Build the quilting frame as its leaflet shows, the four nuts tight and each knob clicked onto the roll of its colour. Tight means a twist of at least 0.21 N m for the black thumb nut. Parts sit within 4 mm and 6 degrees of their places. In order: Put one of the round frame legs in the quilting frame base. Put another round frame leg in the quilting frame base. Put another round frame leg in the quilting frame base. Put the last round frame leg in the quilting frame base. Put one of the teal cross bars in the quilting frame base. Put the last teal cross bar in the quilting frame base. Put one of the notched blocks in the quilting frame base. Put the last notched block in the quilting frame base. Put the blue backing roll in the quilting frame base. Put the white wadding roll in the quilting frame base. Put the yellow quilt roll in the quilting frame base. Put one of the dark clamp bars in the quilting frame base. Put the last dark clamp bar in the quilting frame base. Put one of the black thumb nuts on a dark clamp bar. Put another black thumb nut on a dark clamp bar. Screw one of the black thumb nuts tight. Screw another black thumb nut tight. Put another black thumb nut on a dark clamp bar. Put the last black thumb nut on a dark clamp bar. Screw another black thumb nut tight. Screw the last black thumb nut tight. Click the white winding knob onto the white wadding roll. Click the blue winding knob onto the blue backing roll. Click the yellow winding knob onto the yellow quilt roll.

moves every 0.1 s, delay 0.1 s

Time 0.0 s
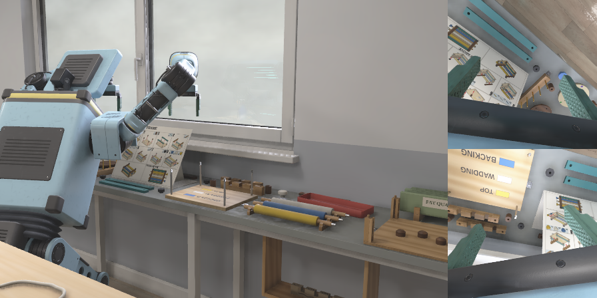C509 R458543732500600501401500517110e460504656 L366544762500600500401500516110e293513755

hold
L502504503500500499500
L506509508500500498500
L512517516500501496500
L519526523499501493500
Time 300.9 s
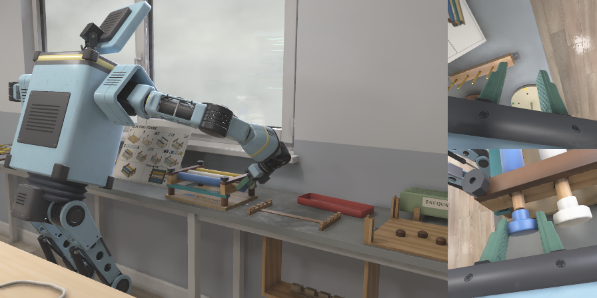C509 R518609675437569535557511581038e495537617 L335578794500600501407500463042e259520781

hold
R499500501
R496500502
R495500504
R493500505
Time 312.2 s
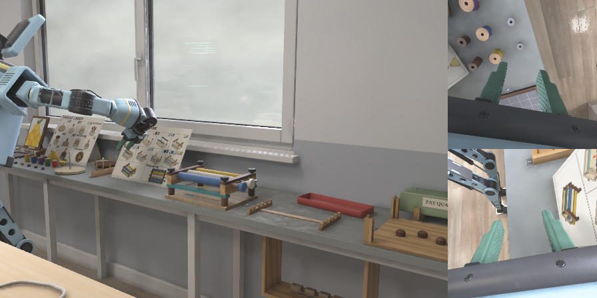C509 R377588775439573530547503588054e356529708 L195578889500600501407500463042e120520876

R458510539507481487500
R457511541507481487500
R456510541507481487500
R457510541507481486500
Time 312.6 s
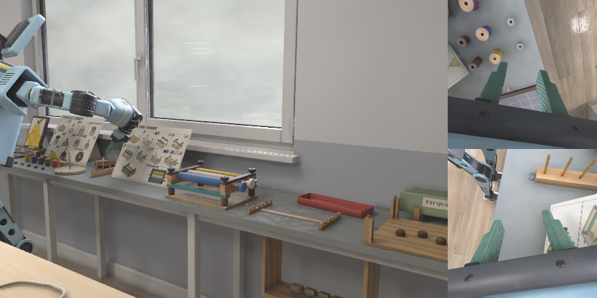C509 R358592793447582521519487597054e357533713 L195578890500600501407500463042e120520876

R457510542508481486500e507516528
R457510542508480487500
R457510542507480487500
R457511541507481487500
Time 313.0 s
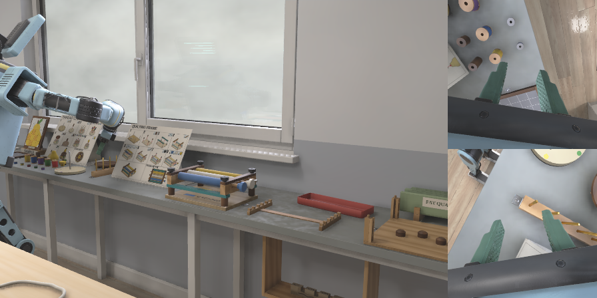C509 R339597811459590517485476596054e360542728 L195578889500600501407500463042e120520876

R457510542507481487500
R458509542507481486500
R458510542507481486500e493516555
R457510543508481487500
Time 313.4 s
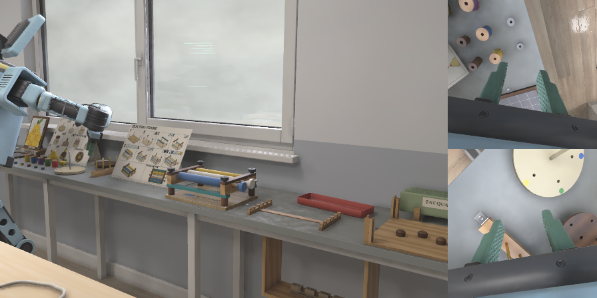C509 R320601830474595516453473584054e358551751 L195578890500600501407500463042e120520876

R457509543507481487500
R457509543507481486500
R458509544508481486500
R457510543507481487500e471504555
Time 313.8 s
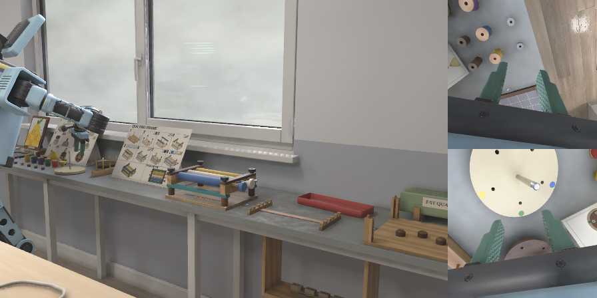C509 R301606849488597521426477563054e348557776 L195578890500600501407500463042e120520876

R457509543507480487500e467499553
R457508544507480486500e463499550
R458509543508481486500e460498545
R462512538507482488500e462499537
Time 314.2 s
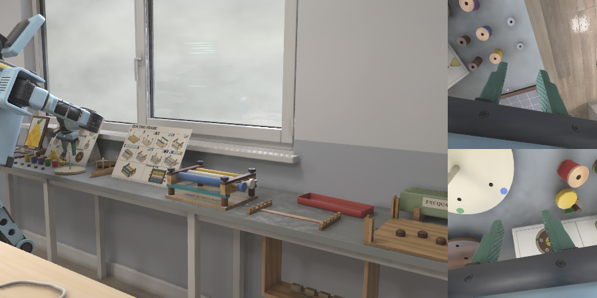C509 R281610868501596529407490536054e332556799 L195579890500600501407500463042e120520876

R469513532506484490500e466499528
R480515520503491494500
R491513510
R498510503
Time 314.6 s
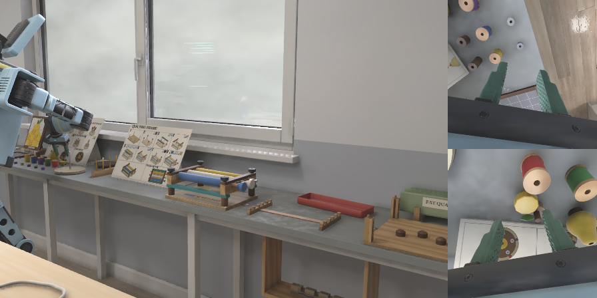C509 R269615880507593537401500517054e321557807 L195578890500600501407500463042e120520876

hold
hold
hold
R500507501
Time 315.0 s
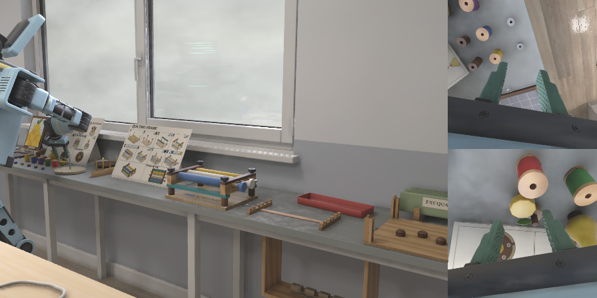C509 R269617880506593537402500517054e320557807 L195578890500600501407500463042e120520876

R499513503501501500500
R498516503
R499517502
R499515501
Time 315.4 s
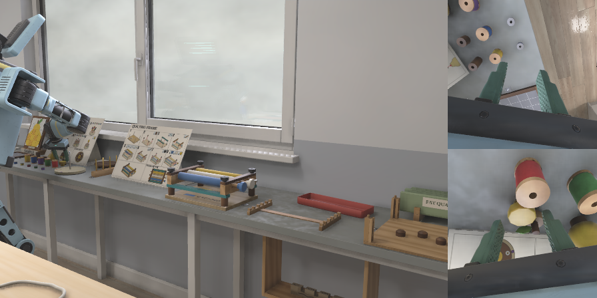C509 R269624881507593537402500518054e318561806 L195578890500600501407500463042e120520876

R500512500
hold
R500502500
hold
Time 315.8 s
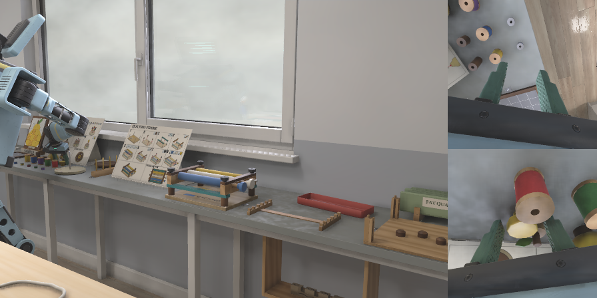C509 R269627881507593537402500518054e317562806 L195578890500600501407500463042e120520876

R500500500500500500460
R500500500500500500460
R501500500500500500460
R501500500500500500461
hold
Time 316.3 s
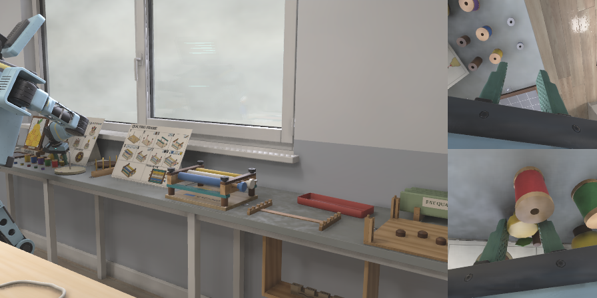C509 R269627881507593537402500518038e317562806 L195578890500600501407500463042e120520876

hold
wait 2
R500492500
R500482500
R500469500e508484505
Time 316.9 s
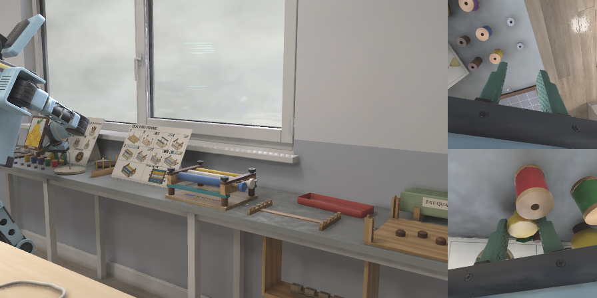C509 R269623881507592538402500518038e318561806 L195578890500600501407500463042e120520876

R499459500e509479507
R499449500e509476508
R500445500e508474508
R501449500
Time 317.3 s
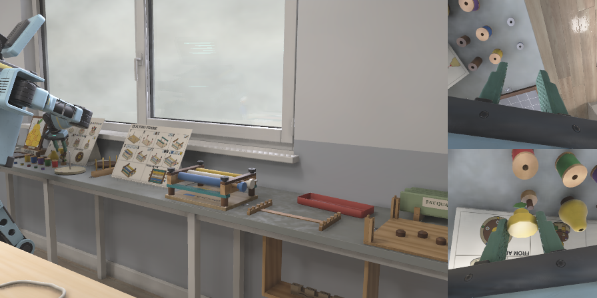C509 R269602881507592538402500518038e322550809 L195578890500600501407500463042e120520876

R500457500
R500470500
R500480501
R500491501
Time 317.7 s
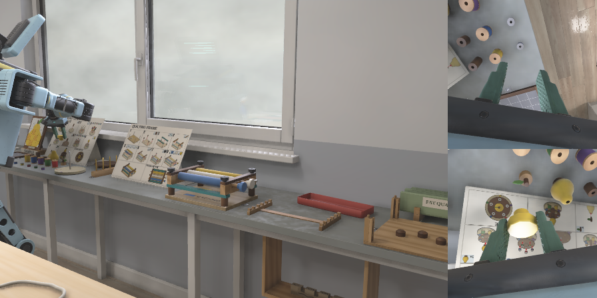C509 R269587881507593537402500518038e323544811 L195578890500600501407500463042e120520876

R500497500
hold
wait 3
B500498500
B500495500
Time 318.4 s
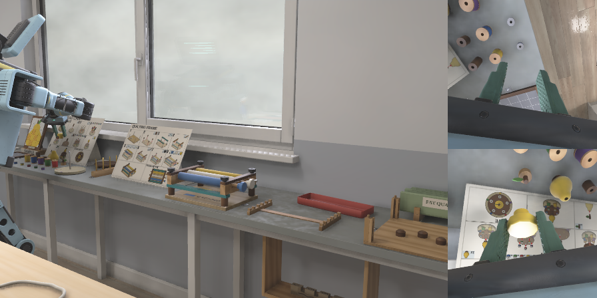C509 R269587881507593537402500518038e324543811 L195578890500600501407500463042e120520876

B500493500
B500492500
B500491500
B500489500
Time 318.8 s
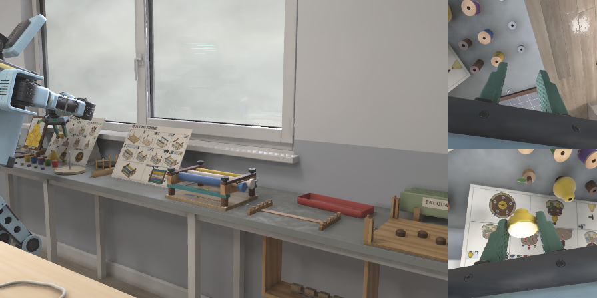C509 R271587880507593537402500518038e326543809 L198578888500600501407500463042e123520874

B500487499
B500486499
B500484500
B500482500
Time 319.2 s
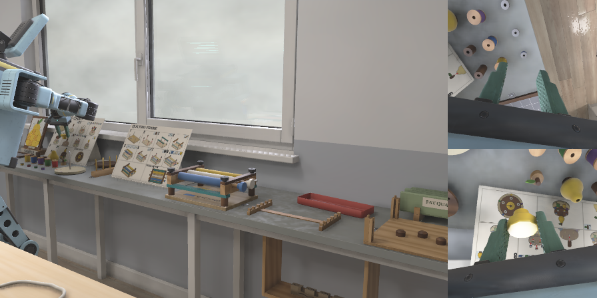C509 R276587876507593537402500518038e332543805 L203578884500600501407500463042e128520870

B500481500
B500480499
B500478499
B501476500
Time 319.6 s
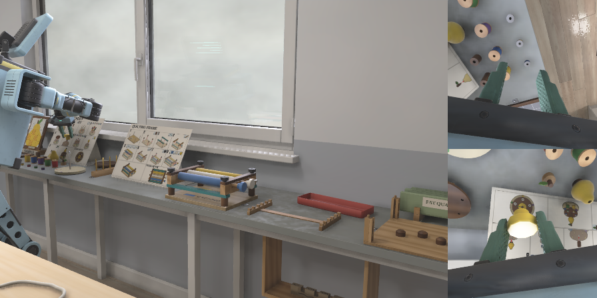C509 R284587871507593537402500519038e339543800 L210578880500600501407500463042e136520865

B501475500
B500474499
B500472499
B500471500
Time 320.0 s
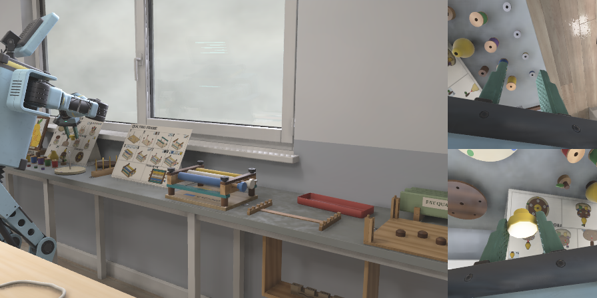C509 R292587866507593537402500519038e346543795 L219578874500600501407500463042e143520861

B500470500
B500469499
B500468499
B500467499
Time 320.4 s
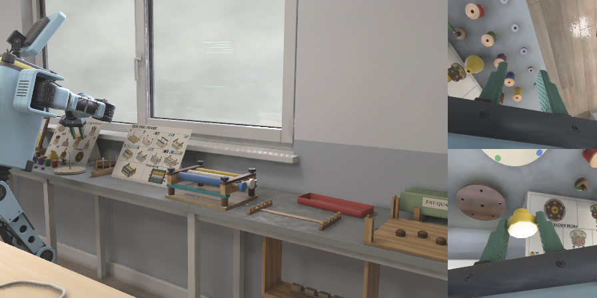C509 R303587858507593537402500519038e357543788 L230578867500600501407500463042e154520853

B500466499
B500465499
B501464500
B501463500
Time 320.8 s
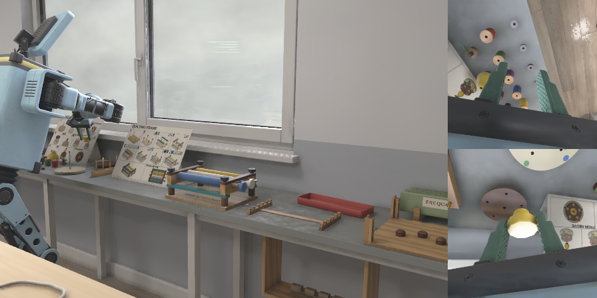C509 R317587848507593537402500519038e373543776 L244578857500600501407500463042e170520843

B500462499
B500462499
B500462499
B500461499
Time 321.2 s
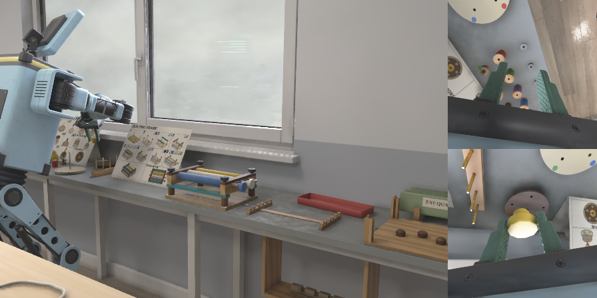C509 R331587838507592537402500519038e387543766 L258578847500600501407500464042e184520833

B500460499
B500460500
B500460500
B501460499
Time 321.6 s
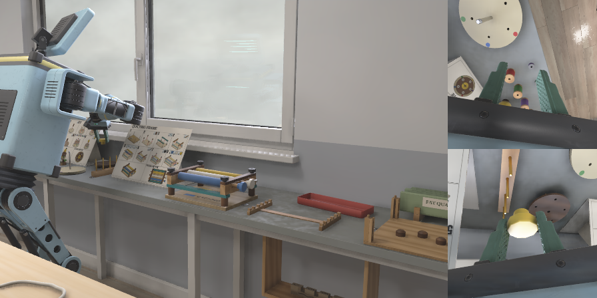C509 R346587828507593537402500519038e401543756 L273578837500600501407500464042e199520823

B501460499
B500460499
B500460499
B500459499
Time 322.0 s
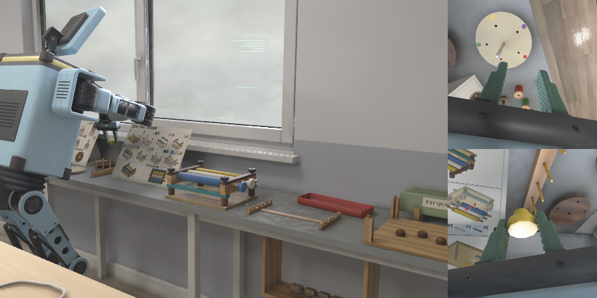C509 R359587819507593537402500520038e413543748 L286579829500600500407500464042e210520816

B500459499
B500460499
B500461499
B500462500
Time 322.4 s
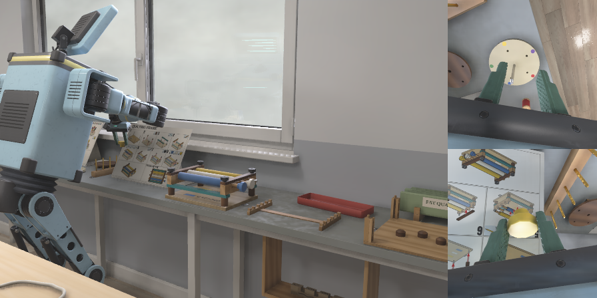C509 R376587807507592537402500520038e431543735 L303578817500600501407500464042e229520803

B501462500
B501462499
B500462499
B500463499
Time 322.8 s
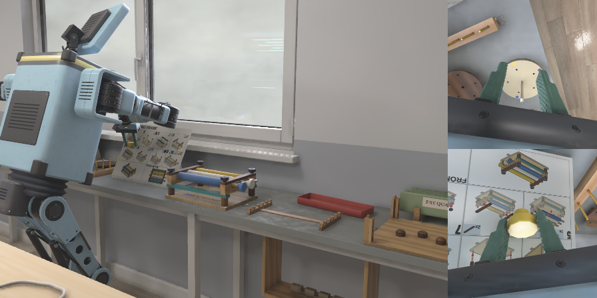C509 R390587798507593537402500520038e445543725 L317578807500600501406500465042e243520794

B500464499
B500465499
B500466500
B500467500
